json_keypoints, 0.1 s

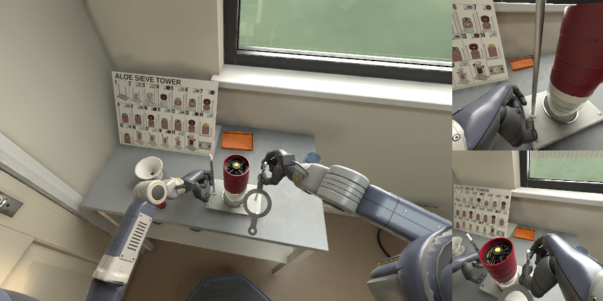R 403 -135 193, 15 55 -82, 96 -26 0, 5, tips 18 33 106, 18 60 109, 6 44 65, -10 42 58, -21 41 53. L 443 16 33, -15 -56 -82, -97 26 0, 17, tips 17 -25 106, 17 -69 108, 6 -44 74, -10 -40 66, -21 -39 60. Base. Head -5 52. Camera 108 -8 683, 62 -5 -78, -9 -100 0
{"right": {"points": [384.9, -201.2, 291.9, 390.9, -131.7, 193.5, 414.8, -138.2, 193.4], "thumb": [18.4, 32.6, 106.0], "index": [18.3, 60.4, 108.6], "middle": [6.3, 44.5, 64.9], "ring": [-10.1, 42.2, 58.3], "little": [-21.3, 41.4, 52.7]}, "left": {"points": [460.9, 82.8, 130.7, 425.3, 20.9, 32.5, 460.6, 11.3, 32.6], "thumb": [16.8, -24.7, 106.4], "index": [17.1, -69.2, 107.6], "middle": [6.4, -43.6, 74.1], "ring": [-9.7, -40.4, 66.0], "little": [-20.9, -39.5, 59.5]}, "base": [0.0, 0.0, 0.000], "head": [-0.089, 0.900]}

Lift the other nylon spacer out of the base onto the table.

{"right": {"points": [384.9, -201.8, 299.4, 392.7, -132.8, 200.9, 413.1, -138.3, 200.9], "thumb": [17.5, 34.0, 105.0], "index": [19.0, 56.0, 106.5], "middle": [6.3, 44.4, 65.0], "ring": [-10.2, 42.2, 58.2], "little": [-20.8, 41.4, 52.7]}, "left": {"points": [459.7, 79.3, 125.2, 424.0, 17.4, 27.0, 459.6, 7.8, 27.1], "thumb": [16.9, -24.7, 106.4], "index": [17.1, -69.3, 107.5], "middle": [6.4, -43.7, 74.1], "ring": [-9.8, -40.8, 65.7], "little": [-20.6, -39.5, 59.6]}, "base": [-0.1, 0.1, 0.000]}
